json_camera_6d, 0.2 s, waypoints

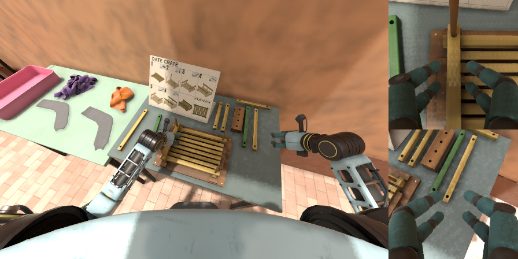R 359 35 573, -9 -4 100, 99 -13 8, 29, tips 19 -23 131, 19 22 131, -19 22 131, -19 -23 131. L -118 37 706, 17 -2 98, 95 25 -16, 36, tips 19 26 131, 19 -26 131, -19 -28 131, -19 28 131. Base. Head 0 57. Camera 1488, 0 -54 -84
{"right": {"position": [0.359, 0.035, 0.573], "rotation": [-0.122, -0.991, -0.046, 0.989, -0.125, 0.080], "gripper": 0.029, "thumb": [0.019, -0.023, 0.131], "index": [0.019, 0.022, 0.131], "middle": [-0.019, 0.022, 0.131], "ring": [-0.019, -0.023, 0.131]}, "left": {"position": [-0.118, 0.037, 0.706], "rotation": [0.248, -0.967, -0.061, 0.953, 0.255, -0.165], "gripper": 0.036, "thumb": [0.019, 0.026, 0.131], "index": [0.019, -0.026, 0.131], "middle": [-0.019, -0.028, 0.131], "ring": [-0.019, 0.028, 0.131]}, "base": [0.000, 0.000, 0.000], "head": [-0.001, 1.001]}

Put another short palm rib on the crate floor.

{"right": {"position": [0.360, 0.036, 0.573], "rotation": [-0.122, -0.991, -0.046, 0.989, -0.126, 0.080], "gripper": 0.029, "thumb": [0.019, -0.023, 0.131], "index": [0.019, 0.023, 0.131], "middle": [-0.019, 0.023, 0.131], "ring": [-0.019, -0.023, 0.131]}, "left": {"position": [-0.118, 0.034, 0.702], "rotation": [0.248, -0.967, -0.061, 0.953, 0.255, -0.165], "gripper": 0.037, "thumb": [0.019, 0.027, 0.131], "index": [0.019, -0.027, 0.131], "middle": [-0.019, -0.027, 0.131], "ring": [-0.019, 0.028, 0.131]}, "base": [0.000, 0.000, 0.000], "head": [-0.002, 1.001]}
